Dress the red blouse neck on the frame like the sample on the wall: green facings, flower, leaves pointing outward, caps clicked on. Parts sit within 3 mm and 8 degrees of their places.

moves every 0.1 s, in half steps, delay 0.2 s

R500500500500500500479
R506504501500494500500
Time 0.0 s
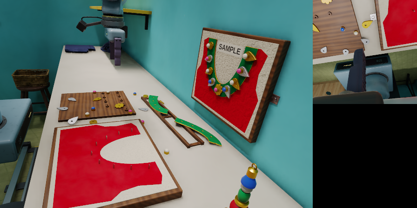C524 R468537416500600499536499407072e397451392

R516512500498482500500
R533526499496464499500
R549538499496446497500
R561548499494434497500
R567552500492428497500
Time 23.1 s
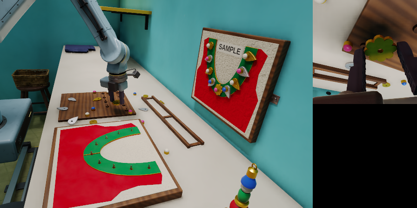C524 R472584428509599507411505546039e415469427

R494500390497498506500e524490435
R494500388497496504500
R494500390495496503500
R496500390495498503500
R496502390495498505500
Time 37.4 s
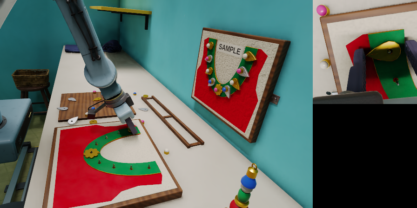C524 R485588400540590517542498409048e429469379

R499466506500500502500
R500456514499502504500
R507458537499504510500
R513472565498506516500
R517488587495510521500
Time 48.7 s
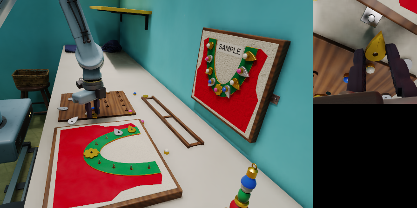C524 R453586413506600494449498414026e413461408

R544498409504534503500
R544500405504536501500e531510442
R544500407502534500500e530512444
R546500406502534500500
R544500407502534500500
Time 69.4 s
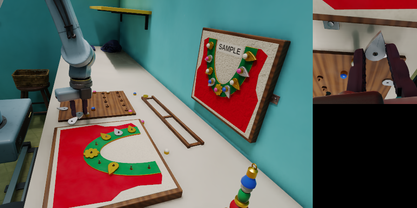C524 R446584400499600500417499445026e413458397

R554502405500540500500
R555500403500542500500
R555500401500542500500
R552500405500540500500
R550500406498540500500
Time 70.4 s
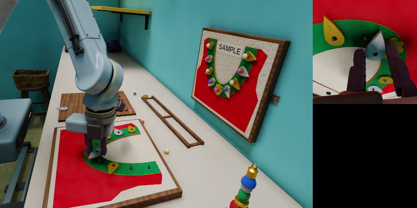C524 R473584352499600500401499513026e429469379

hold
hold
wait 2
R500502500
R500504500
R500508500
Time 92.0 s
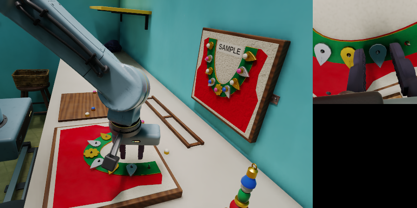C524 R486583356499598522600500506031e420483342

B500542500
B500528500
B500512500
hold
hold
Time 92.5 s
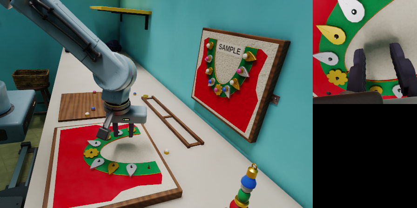C524 R478583376499598521600499506031e413483359

hold
hold
hold
R502500514496500499503
R503500535490500499500
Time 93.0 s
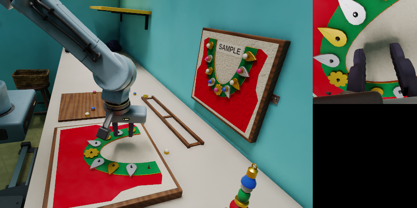C524 R479583375499598522600499506031e413483359

R507502564480500499500
R510502586472500500500
R512502599468500497500
R511500603468500497500
R511500607468500499500
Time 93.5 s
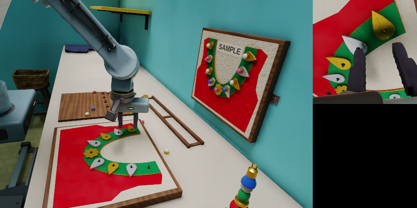C524 R481584393501600502600499506034e420477379

R511500607466500499500
R511500607466500497500
R513498605466500497500
R511500605466500499500
R513500607466500499500
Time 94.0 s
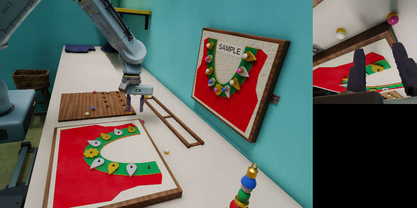C524 R484583421502596472600499506034e428476412

R512498609468500499500
R511498607468498499500
R511500607466498499500
R513498607466500499500
R513498605468500499500
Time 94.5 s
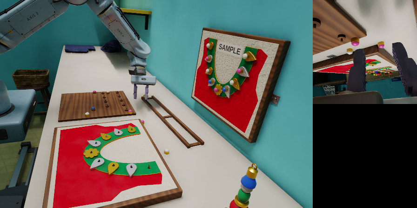C524 R487583450504582443600500507034e432488444

R513498605468500499500
R510500595470500498500
R509504590472500498500
R508514572476500500500
R507528552482500501500
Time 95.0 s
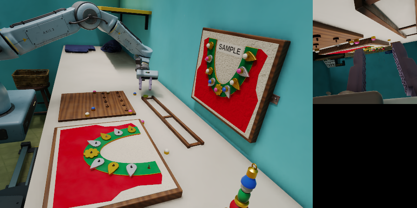C524 R490582477505563422600500506034e429512472

R504530525
R503526508
R502516498
R500510498
hold
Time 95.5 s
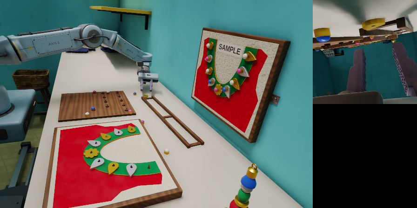C524 R490589485505556417600500506034e429528479

hold
R502510500498498500500
R502522502
R502526502
R502522500
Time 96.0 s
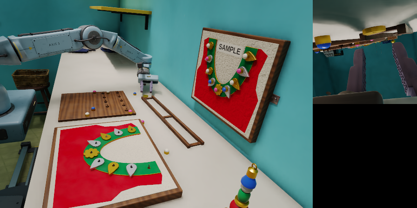C524 R491591485506555417600500507034e429530480

R502512500
hold
hold
R500500500500500500487
hold
hold
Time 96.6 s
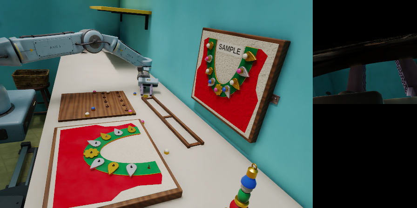C524 R491594485506555417600500507034e430533480

hold
hold
hold
R500500500500500500490
hold
hold
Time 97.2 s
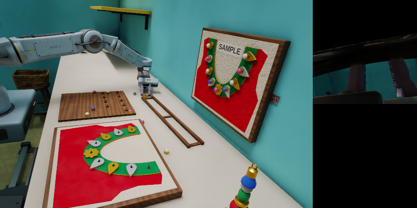C524 R491594485506555417600500507026e430533480

hold
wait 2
R500494500
R500484500
R496468499501502496500
R490456497501506490500e495450491
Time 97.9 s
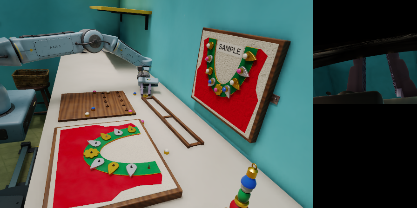C524 R491593485506555417600500507025e429532480

R477458493503516478500
R465470489505528466500
R451480487505538454500e471434502
R444488484504544448500e465438505
R440492485504546444500
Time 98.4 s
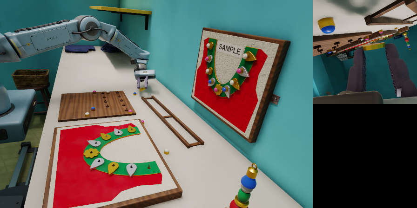C524 R484584483504557418596475488025e425515479

R440494483504546444500
R440494483504546444500
R440494483502548444500
R442496483502548444500
R440498483502548444500
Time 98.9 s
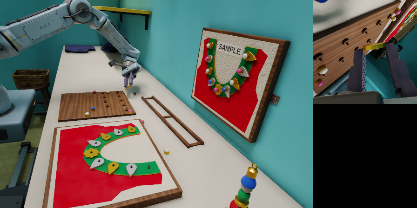C524 R468582478501559419558434452025e417501478

R442500483502548446500
R440500483500550443500
R442500483500550445500
R440500483500550445500
R442502483500550447500
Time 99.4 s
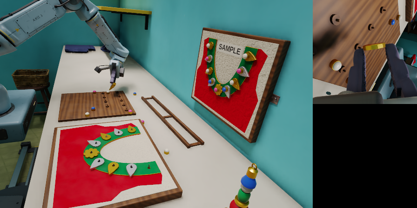C524 R451582473497561421493421439025e408491478

R442502483500550447500e467474501
R442500483498550447500e465476501
R442500483498550447500
R442506483496550447500
R444510484495550449500
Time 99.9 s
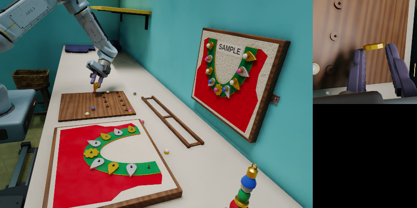C524 R435582469493564423432441457025e398484479

R446512484497548451500
R451514487496542457500
R465514491496530471500
R479514495498518484500
R490508497501508492500
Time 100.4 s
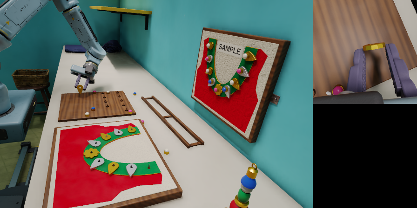C524 R422585465490565424404475492025e388483483

hold
R500500500500500500500
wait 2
R502502500
R502506500
R500508500
R500508500
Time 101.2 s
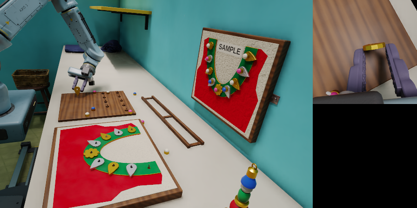C524 R421587464489565425402478495025e388483484

R500508500
R500506500
R500504500
R500500500
hold
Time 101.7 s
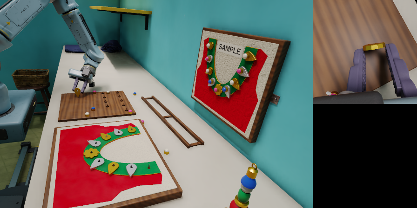C524 R421588464489565425403478495025e388484485

hold
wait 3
R500500498500500500517
hold
hold
hold
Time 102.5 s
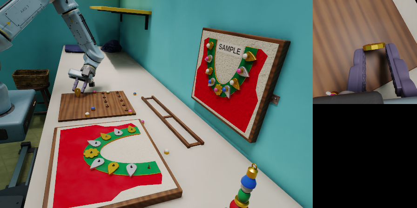C524 R421588464489565425402478495033e388484485

hold
hold
hold
hold
hold
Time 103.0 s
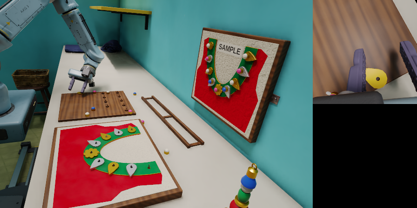C524 R421588464489565425402478495042e388484485

R502492500
R502484500500500500491
R504476501501492506500
R506472501502482512500
R504480503505470523500
R499490504505456535500
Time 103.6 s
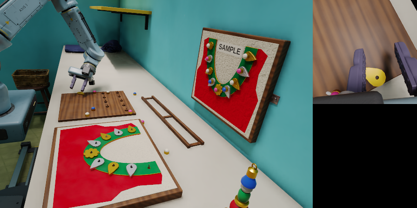C524 R422584464490565425404475491033e387481482

R495498503504446541500
R493502503504442543500
R495504503502444543500
R497504504500444542500
R495504505498444542500
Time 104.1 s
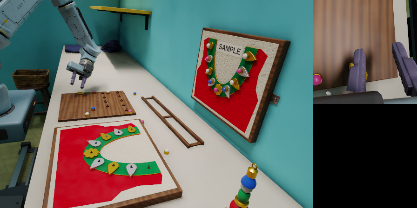C524 R421583465501567425431446451033e388477478

R493504505496442544500
R493504503494442544500
R495504503492442543500
R495504503490442543500
R495504505490442543500
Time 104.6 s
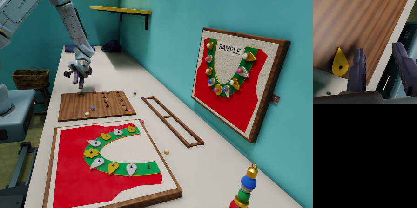C524 R420584466513567426490427432033e388476476

R495502505488442543500
R495502503484442542500
R493504503482444542500
R495504505480446541500
R495504503478446541500
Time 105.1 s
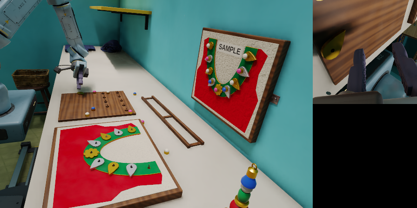C524 R418585467526565428553429454033e388476476

R495504503478444541500
R495502503476446541500
R495502505472446540500
R493502503470446540500
R493504503470448540500
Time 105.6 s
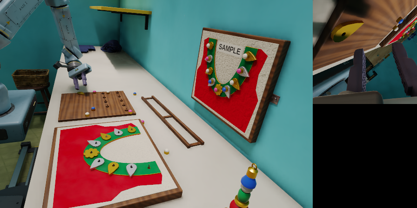C524 R417586469537562430588453505033e388477478

R495502503470452538500
R495502505471456534500
R495502503478466525500
R498502502486480516500
R500500500493490509500
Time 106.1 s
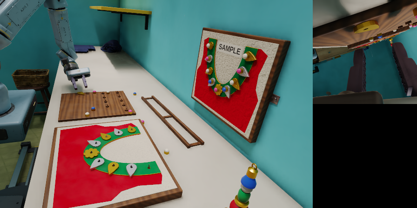C524 R416586470547557433584493553033e386479480

hold
hold
hold
R498512500500498500500
R498522500500494500500
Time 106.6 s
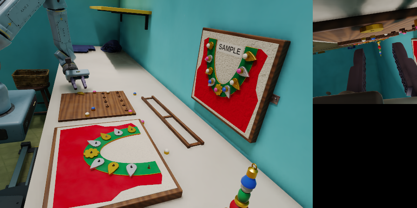C524 R416586470549556433581500559033e386479480

R498526500
R500522500
hold
R502504502
hold
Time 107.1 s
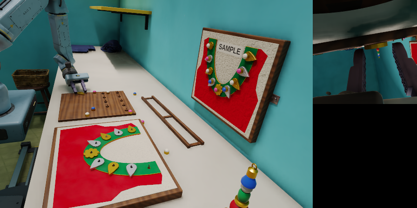C524 R415592470550556434579500561033e387483484

R500500500500500500489
hold
hold
hold
R500500500500500500493
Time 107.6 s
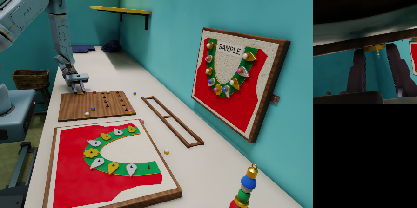C524 R415592470550556434579500561026e387483484

hold
hold
R500494500
R500486500500502498500
R500476500505506491500
R502472498513514484500
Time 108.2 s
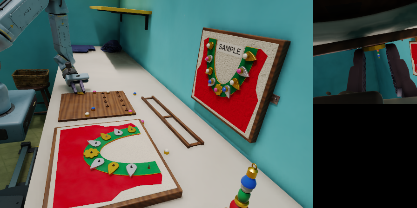C524 R415591470550556434579500561026e387482483

R505476497524526473500
R507486497532538462500
R507494497535542457500
R507498497537544455500
R507498497537546455500
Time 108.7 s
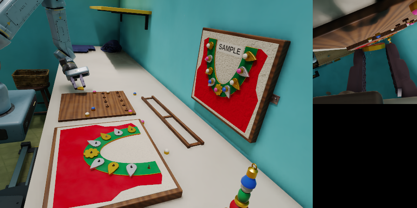C524 R416586469549557434587469538026e385477479

R507498497537546455500e503496494
R507500497535546455500
R507500495537548453500
R507500497535546455500
R507500495535548455500
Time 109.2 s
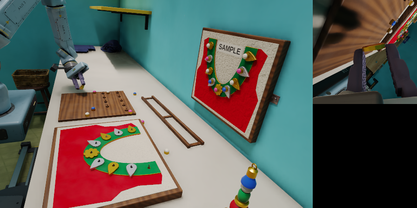C524 R418585468546560434570430486026e384476478

R507500497535548455500
R507500497535548455500
R507500497535548455500
R507500497533548454500
R507500497533550454500
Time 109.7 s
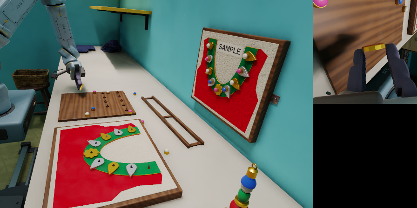C524 R420585467544562435519423439026e383475478

R508500497533550456500
R509502495533550454500
R507502495531550456500
R505502497531550454500
R507504497531550456500
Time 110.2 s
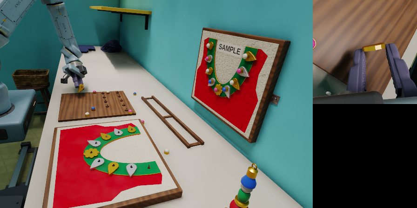C524 R422585466541565435458451424026e381475479

R507506497530548458500e500502502
R507508497526542463500
R505508497518532474500
R502508498511520483500
R500504498505510491500
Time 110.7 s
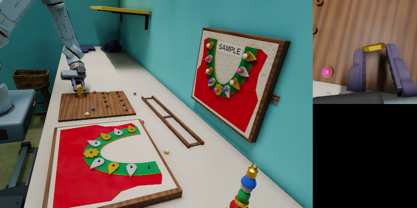C524 R424587465538567436418493444026e380476480

hold
R500500500
hold
hold
R500502500
R500504500
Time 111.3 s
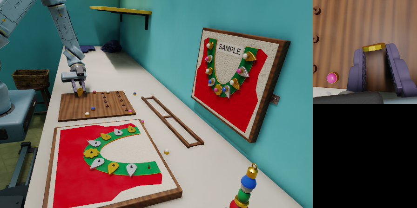C524 R424588465538567436414500449026e380476481

R500506500
R500506500
R500506500
R500500500
hold
